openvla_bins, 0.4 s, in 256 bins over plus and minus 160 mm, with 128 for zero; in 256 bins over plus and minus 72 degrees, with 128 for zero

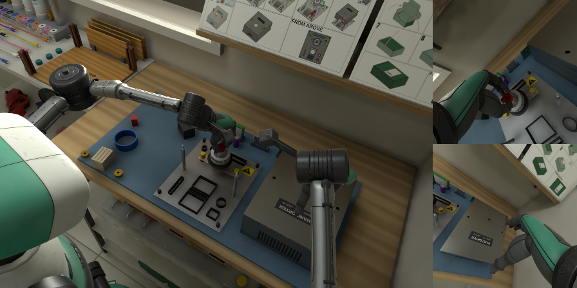R 201 98 663, -3 67 74, 65 -55 52, 96, tips 15 -12 123, 21 106 124, 4 106 125, -13 107 122, -28 104 102. L 15 5 921, -4 67 74, -66 54 -52, 18, tips 15 -28 124, 23 -61 125, 6 -61 125, -10 -43 56, -22 -42 51. Base. Camera 811, 4 -66 -75

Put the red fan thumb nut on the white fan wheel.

128 128 128 128 128 128 255 128 128 128 128 128 128 128 128 128 128 128 128 128 128 128 128 130 131 128 128 128 8 128 128 128 128 128 128 128 128 128 128 128 128 128 128 128 128 128 128
